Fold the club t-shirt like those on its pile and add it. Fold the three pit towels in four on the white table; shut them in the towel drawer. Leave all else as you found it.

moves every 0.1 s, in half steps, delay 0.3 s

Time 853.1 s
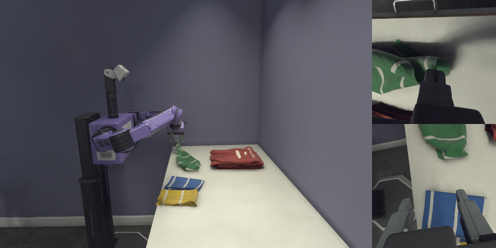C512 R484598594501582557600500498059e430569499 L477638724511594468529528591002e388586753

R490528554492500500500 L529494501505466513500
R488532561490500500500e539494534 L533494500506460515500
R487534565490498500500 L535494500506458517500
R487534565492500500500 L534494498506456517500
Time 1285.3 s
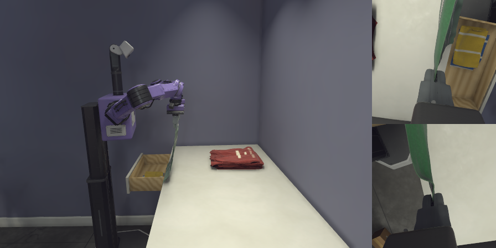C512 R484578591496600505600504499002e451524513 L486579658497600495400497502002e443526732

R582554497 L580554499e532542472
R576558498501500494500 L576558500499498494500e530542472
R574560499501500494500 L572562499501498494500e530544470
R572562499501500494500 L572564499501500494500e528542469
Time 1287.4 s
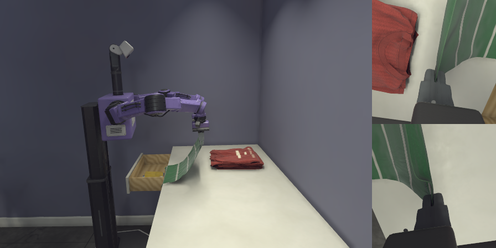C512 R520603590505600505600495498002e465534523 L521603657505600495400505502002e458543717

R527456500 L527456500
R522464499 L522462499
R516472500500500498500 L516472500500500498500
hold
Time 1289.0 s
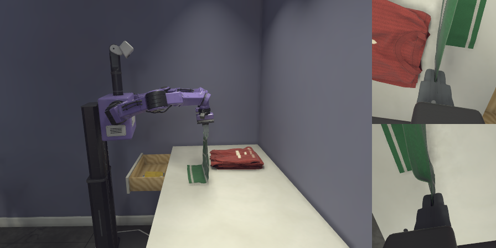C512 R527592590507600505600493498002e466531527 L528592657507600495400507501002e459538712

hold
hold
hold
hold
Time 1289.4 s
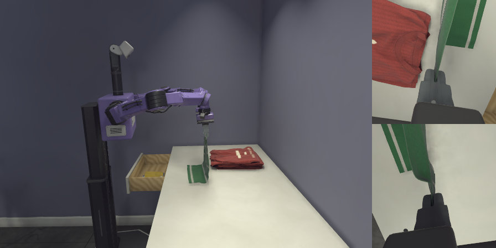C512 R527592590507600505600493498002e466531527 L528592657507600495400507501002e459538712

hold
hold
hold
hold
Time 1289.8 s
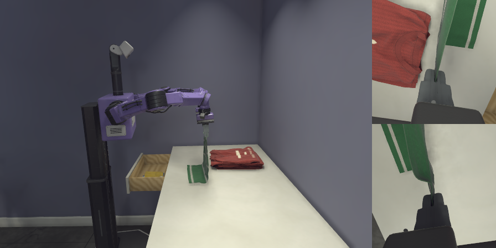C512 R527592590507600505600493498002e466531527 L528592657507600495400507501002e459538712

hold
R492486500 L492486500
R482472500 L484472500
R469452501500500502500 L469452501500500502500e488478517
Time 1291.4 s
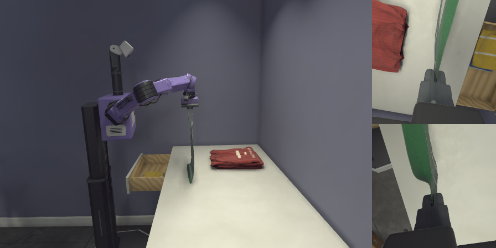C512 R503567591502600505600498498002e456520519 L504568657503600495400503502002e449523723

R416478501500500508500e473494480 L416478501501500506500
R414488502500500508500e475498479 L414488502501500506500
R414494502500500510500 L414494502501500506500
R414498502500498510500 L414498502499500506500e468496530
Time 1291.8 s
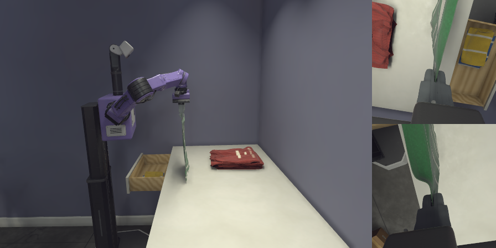C512 R490562591498600505600502498002e450517516 L491562657502600494400502502002e443519728

R412500502500498510500 L412500502499500506500e470498528
R412500502499498513500 L412500502499500506500
R412500502499500513500 L412500502499502506500
R412506500499500513500 L414504502500502508500
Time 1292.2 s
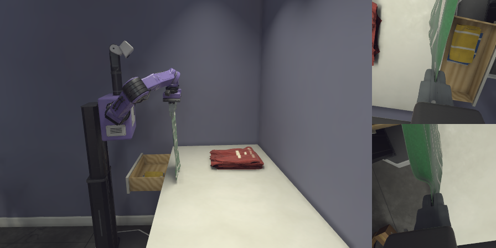C512 R476560591494600505600507499002e446517513 L477561658499600495400499502002e438516732

R416514501501500512500 L416514501
R432534500501500512500 L432534500501500506500e486512518
R451550501 L451552499501500506500
R473554500 L473554500
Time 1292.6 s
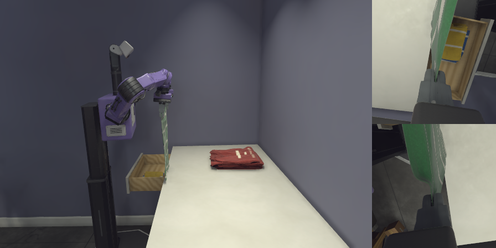C512 R461561592488599505599513499002e442517510 L463561658496600495400496502002e432516737

R490544500 L490546500
R506528501 L506528501
R518512500500498498500 L518512500500500498500
R531502499501500496500 L531502499
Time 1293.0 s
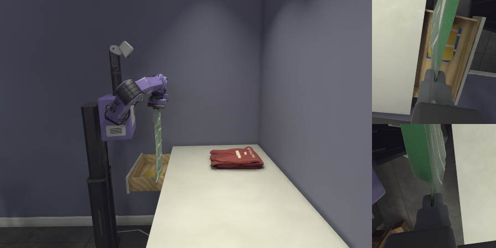C512 R454567592483598505599517499002e440519508 L455568658493600495400493502002e430518739

R543498498500500492500 L543498500
R551498498500500492500e514504505 L551498500500500498500
R553498500500500490500 L553498500
R553498500500500490500 L553498500499500496500e520508489
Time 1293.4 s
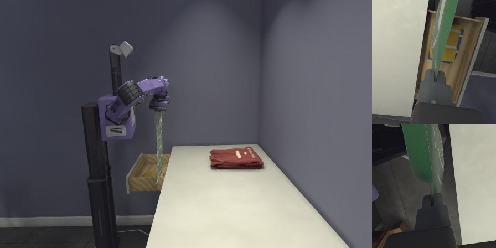C512 R456571592484599505599516499002e441520508 L458571658493600495400493502002e432519739

R553498500500500490500 L553498500501500494500e520508489
R553496500500500492500 L551496498501500494500e520508487
R553498500500500492500 L553498498501500494500
R553500498500500492500 L553500498
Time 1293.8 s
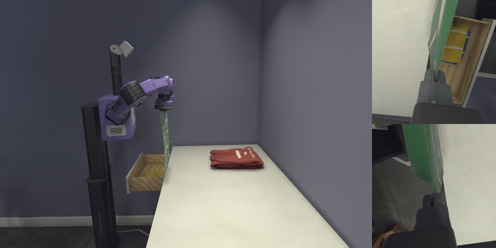C512 R465571591490599505599511499002e443521509 L467571658494600495400495502002e435520737

R551506498500500492500 L551506500499500496500
R547516499500500492500 L549516501499500496500
R543524500500500492500 L545524500499500496500
R541530500500500492500 L541530499
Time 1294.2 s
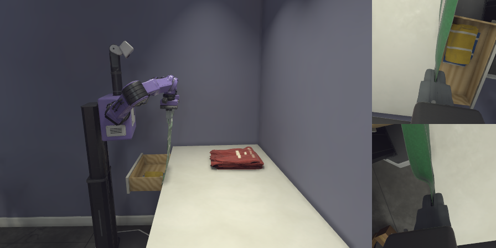C512 R474570591494600505600506499002e446520511 L475571658497600495400497502002e438521735

R541532499 L539532499
R541534499499500494500 L539534499499500496500
R541534499 L539534499e520526491
R539534499 L539534499e520526491
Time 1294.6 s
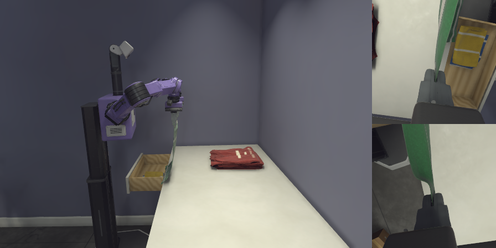C512 R482574591498600505600502499002e448522512 L483575658499600495400499502002e441523733

R537536499501500498500 L537536501e520524489
R537536499 L537536499e518522490
R534538498 L537538499501500498500e518524490
R534538498500500498500 L534538498
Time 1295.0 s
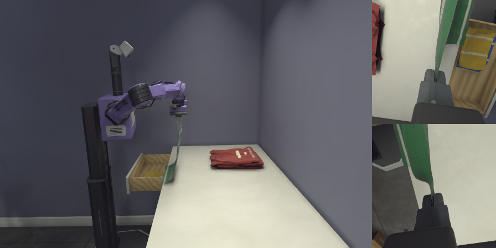C512 R488580591500600504600500498002e451523513 L490580657500600494400500502002e444527732

R534538498e518518508 L535538500
R537536499e518520508 L535536500500500498500
R537536499500500498500 L537536499
R537536499 L537536499
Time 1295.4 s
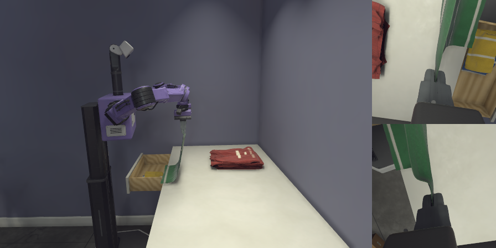C512 R494586591500600505600500498002e454526514 L496587657501600495400501502002e448530730

R537538499501500496500 L537538499499500496500
R537536499 L537538499
R535538500 L537536499
R537536499 L537536499
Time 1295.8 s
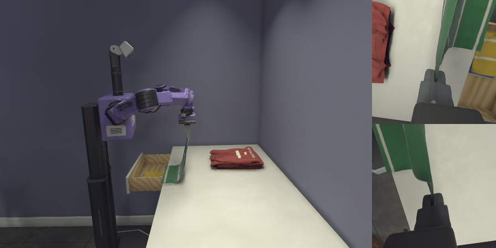C512 R501593591501600505600499498002e457529516 L502593657501600495400501502002e450534727

R537536499499500496500 L537536499501500498500
R537536499 L537536499
R536536497 L537536499501500496500e515530484
R536536497e517522512 L535536500
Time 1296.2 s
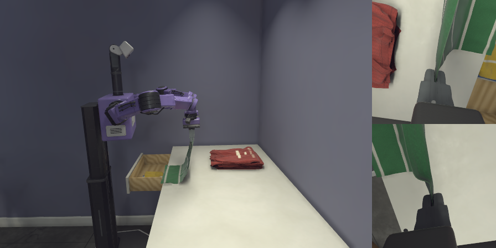C512 R506598591502600505600498498002e460531518 L507598657502600494400502502002e453538725

R537536499501500498500 L537536499499500496500
R537538499 L537538499
R535536500501500496500 L535536500
R529530499 L529530499500500498500
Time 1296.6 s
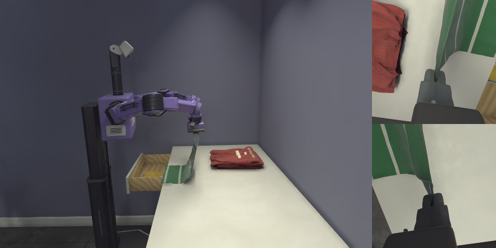C512 R513605590503600505600497498002e463533521 L514605657504600495400504502002e456542722

R520522499 L520522499
R512512499 L512512499
hold
hold
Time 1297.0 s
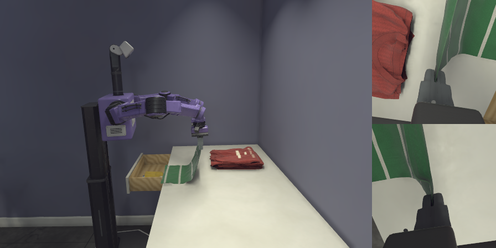C512 R518610590505600505600496498002e465537523 L519611657504600495400504502002e458546718

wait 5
R500498500
R506498501 L506498501
R512498499 L513498501500500498500
R520498499500500498500 L520498499
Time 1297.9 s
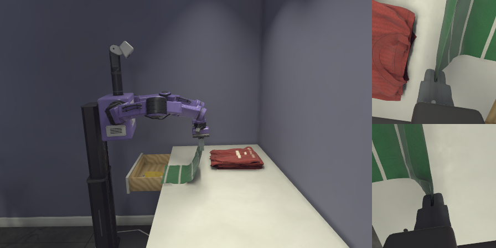C512 R520612590505600505600495498002e466537524 L521612657505600495400505502002e458547717

R527498500499500496500 L527498500501500496500
R531498501 L531498499
R533498498499500496500 L531498499501500496500
R533498498 L533498500
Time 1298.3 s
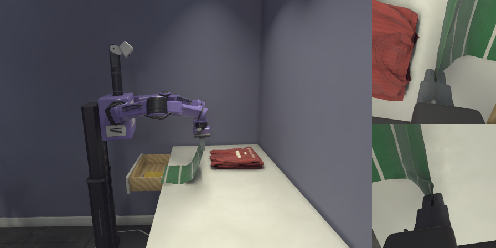C512 R522612590506600505600495498002e466537524 L523612657505600494400505501002e459547716

R531498499499500496500 L531498499499500496500
R525498500e509508510 L527498500
R518498500 L518498500
R510498500501500498500 L510498500
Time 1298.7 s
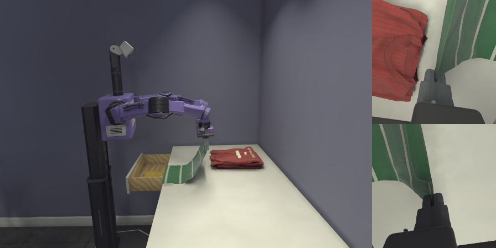C512 R527611590507600505600493498002e468537527 L529612657507600495400507502002e460547713

hold
hold
hold
hold
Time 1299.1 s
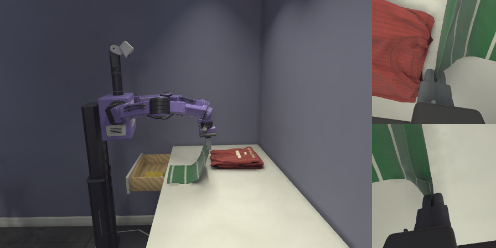C512 R530611590508600505600492498002e469538528 L532612657508600494400508502002e461548710

R494512501 L494510501
R488526501499500502500 L488524501e496516511
R475542500 L476540502500500502500e495520515
R465550500499500504500 L465550500e493522522
R453552501501500504500 L455552500499500504500e490518525
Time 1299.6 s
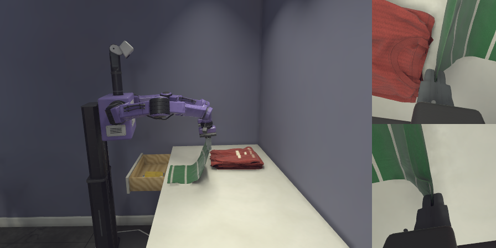C512 R530611590509599505600491498002e469539528 L532612657508600495400508502002e461548710

R447548500501500504500 L447550500499500504500e489520529
R441540502 L441540502
R434532501500500500500 L434534501500500500500
R433524502500500498500 L433524502
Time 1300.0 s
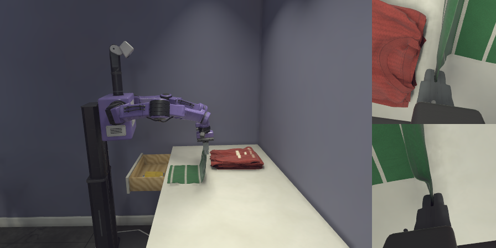C512 R525619590507600504600493498002e469541527 L527619657507600495400507502002e460551714

R430520500499500496500 L431520502501500498500
R431518502501500496500 L429520503501500496500e477502540
R431520502501500494500 L430522500501500494500
R434526501501500494500 L432526500499500494500
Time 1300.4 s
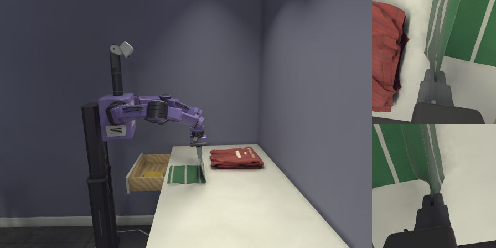C512 R515625590506600505600494498002e466542523 L517625657507600494400507501002e457552720

R436530501500500492500 L436528501498500492500
R439532502500500492500e488516482 L438532500500500492500
R441536502500500492500e490520486 L439536502500500492500e480516527
R443538501500500490500e494520491 L440538500500500492500
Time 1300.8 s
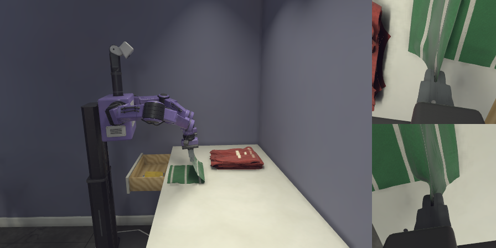C512 R504629591510599505599490498002e463543518 L505629657510599495401510501002e453552726

R445542501500500490500e494522491 L441542502500500490500
R447544500499500488500 L445544503499500488500
R449546500499500488500 L447546502499500488500
R451548501499500488500 L451548501499500488500
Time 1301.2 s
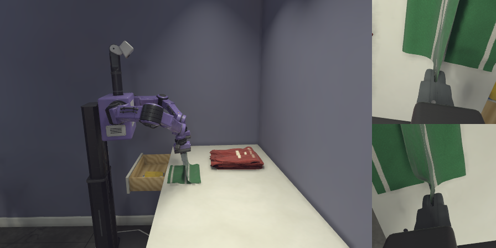C512 R494635591515599505599485498002e461545516 L495635657515599495401515501002e450554731

R455550502499502486500 L451552501501500487500
R455554502501502485500 L453554501501498485500
R457554502500500484500 L457554502500498484500
R457554502500500482500e505552511 L457554502499498480500
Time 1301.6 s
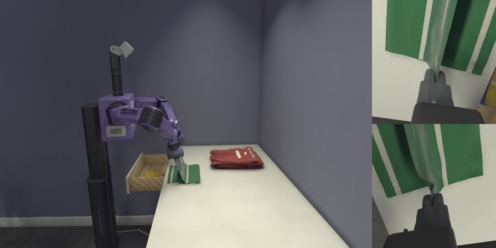C512 R486641591521598504598479498002e461549515 L487641658521598494402521501002e447558734

R459552501499500480500e505554513 L457552502499500480500e479546507
R466542502499502480500 L466542502499500480500
R476530502500500484500 L474530502498500482500
R486516503501500487500 L486518501
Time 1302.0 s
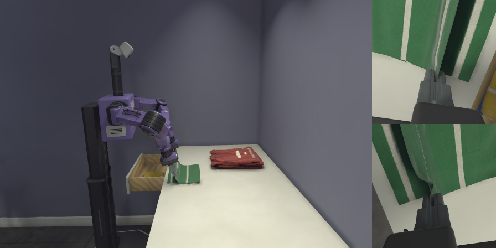C512 R478651591530595504595470497002e462555517 L478652658530595495405530500002e446564735

hold
hold
hold
hold
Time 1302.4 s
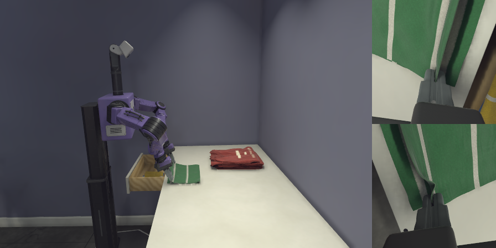C512 R473657591540592503592461497002e463562519 L473658658540592494408540500002e442570736

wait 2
R494502499499500496500 L494500501501500496500
R486502501501500494523 L488502501500500492523
R478498501 L480496503501500494500
R476490502500500498530 L480490503501500498518
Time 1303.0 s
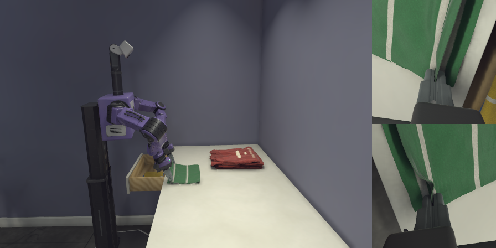C512 R473658592541591504591459497002e463563519 L473658658540591494409540500002e442570736

R478482501500500502500 L480482501501500504500
R482480500499500506504 L482480500499500506504
R489478496499500513500 L488478501501500512500
R492474494499500521506 L492474500502500518506
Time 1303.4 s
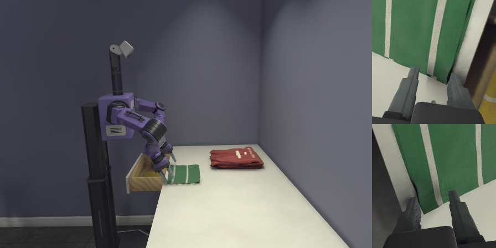C512 R470657592543590504590457497040e463564520 L471657658543590494410543500040e441571737

R502464491496496528500 L500464498504498526500
R508454492496492534500 L503454493503492530500
R519452493495480530500 L505452486501482529500e524468482
R530456495494470526500 L504458483500470525500e525478477
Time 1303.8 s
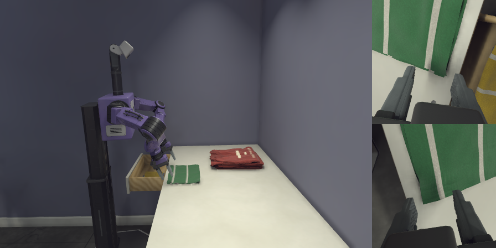C512 R468653591535593503593465497050e462561518 L468653659536593495407536500050e441568738

R542458496494462520500 L504462474499464523500
R557458497494458518503e495462495 L506464466501460520500
R569458496494458518500e500466502 L509462459500460518500
R575458495492460518500e506474507 L508462455500460518500
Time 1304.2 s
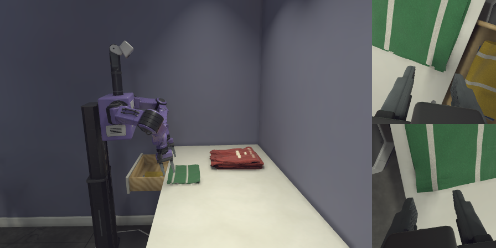C512 R471645590519598503598481509050e460552515 L469646657521598499403521489050e445562735

R565462495495468514500e506478509 L509466459499468515500
R549470499496476511500e509486512 L505474470498476511500
R529482499 L502484483499486506500
R513492501499492502500
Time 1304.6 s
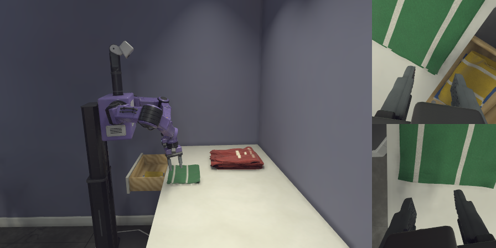C512 R482639589508600502594491533053e460546515 L470640650510599502406510467050e452559728

hold
L500500498
hold
hold
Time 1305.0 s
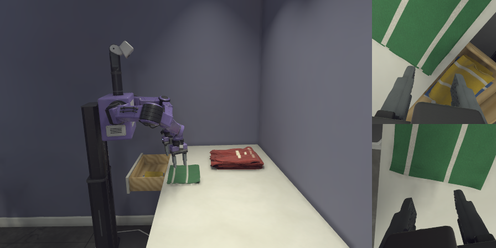C512 R487636589504600502591495541053e461544516 L471637647506600503409507459050e454557724

R512502497500492500500 L500500484500492500500
R526502496499482502500 L498500467498482500500
R544504494499470502500 L499502445497470503500e525506449
R556506493499460502500 L499504428497460503500e530504435
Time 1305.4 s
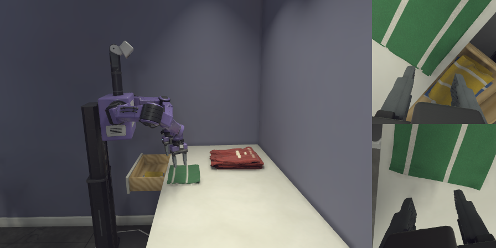C512 R487636589505600502591495541053e461544516 L471637647506600503409507459050e454557724

R560510494499454502500 L499504418497454505500e531510423
R558512494497452503500 L498506414497452505500
R552516496497452503500 L497506417495452503500
R547516497497452503500 L497508418495452503500
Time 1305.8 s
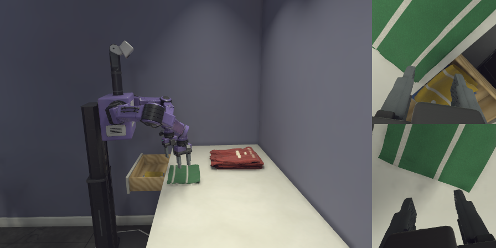C512 R494636588503600502582497557053e462545517 L471638637504600503418505444050e458557717

R539518499499450502500 L497510420495450503500e515510424
R531522501499450502500 L499512420497450503500e511514425
R527526502500450500500 L501518418498452500500e507520418
R524532505502452500500 L500526416500452500500e503520411
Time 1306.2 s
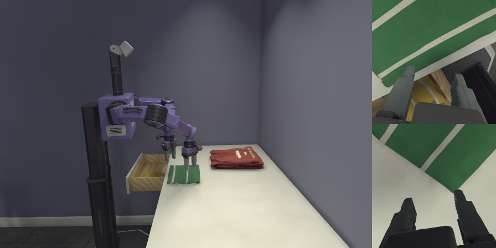C512 R503639587501600500564500577053e466546521 L470639623501600501437502423050e462558704

R522538507504452499500 L503538417502452500500e498524406
R517544512504452499500 L503546419502452500500e492528407
R516550515504450499500 L504556421501452498500e486534405
R512552518503452497500 L505560425501452498500e479538411
